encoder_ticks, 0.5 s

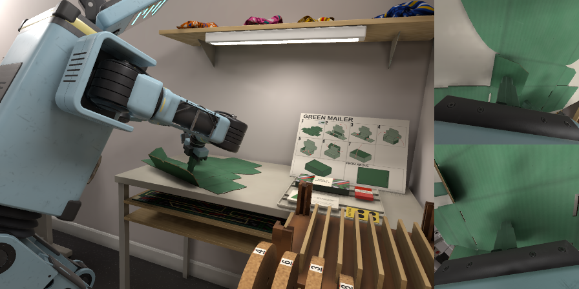R joints 96 17 -81 85 75 -71 70, 531 16 15, 4 34 -94, -8 -94 -34, 0. L joints 98 18 -68 57 83 -83 28, 636 111 37, -4 -33 -94, -9 -94 33, 0. Torso joints 388. Base. Camera -253 -874 335, 72 68 -17, 69 -72 5
3146,2245,1124,3012,2905,1242,2841,0,3163,2256,1276,2693,2989,1105,2367,0,388,0,0,2048

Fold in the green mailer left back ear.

3136,2239,1117,2999,2902,1247,2835,0,3183,2236,1252,2687,2950,1080,2395,0,387,0,0,2048
